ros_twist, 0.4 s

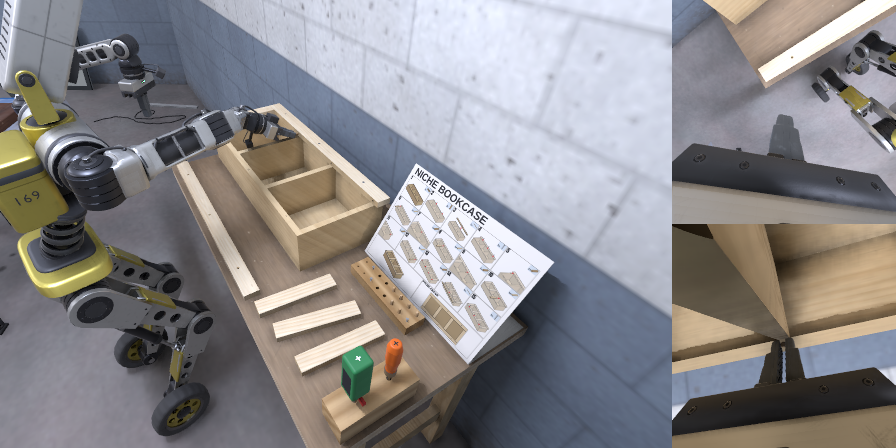R 701 3 156, 85 -18 -50, 21 98 0, 6. L 331 300 253, -1 0 -100, -82 -57 0, 0. Base. Camera -32 -996 810, 52 54 -66, 72 -69 1

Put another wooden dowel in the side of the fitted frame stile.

right_twist: {linear: {x: 0.009, y: -0.003, z: 0.001}, angular: {x: 0.00, y: 0.00, z: 0.00}}
right_gripper: {position: 0.000}
left_twist: {linear: {x: 0.000, y: 0.000, z: 0.000}, angular: {x: 0.00, y: 0.00, z: 0.00}}
left_gripper: {position: 0.000}
cmd_vel: {linear: {x: 0.000, y: 0.000}, angular: {z: 0.000}}
